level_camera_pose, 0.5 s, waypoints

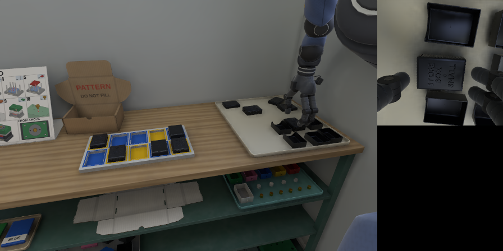R 436 441 840, 0 100 0, 21 0 -98, 84, tips 0 -54 176, 15 52 178, -15 53 178. Base. Camera 498, -1 49 87, 100 2 0
R609610460500600500521500402084t500500500i500500500m500500500 B500500500

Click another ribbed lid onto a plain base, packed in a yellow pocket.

R609616460500600500521500402085m500501500
